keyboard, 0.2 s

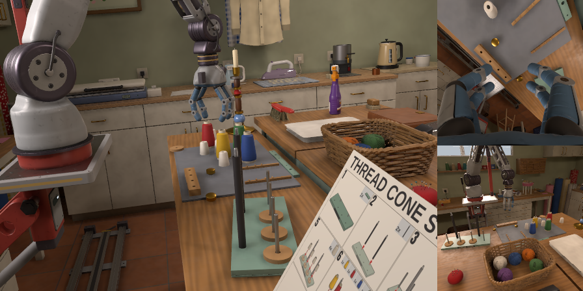R -36 241 1191, 0 100 0, 87 -1 -49, 60, tips 19 -38 147, 18 38 146, -18 38 146, -18 -38 146. Base. Camera 458, -2 27 96, 100 8 0

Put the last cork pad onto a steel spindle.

> a21 f18 w48 q1
